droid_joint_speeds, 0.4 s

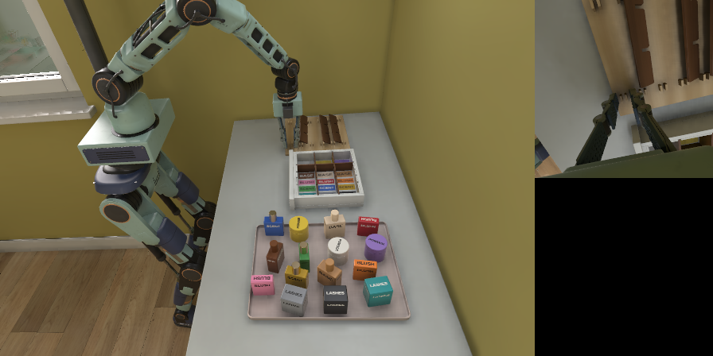R joints 13 50 33 103 -41 40 -47, 512 107 851, 0 0 -100, 100 0 0, 25. Torso joints 397. Base. Camera 548 -939 1589, -10 75 -65, 99 4 -10

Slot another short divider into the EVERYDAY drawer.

[0.00, 0.00, 0.00, 0.00, 0.00, 0.00, 0.00, 0.93, 0.000, 0.000, 0.000, 0.000]
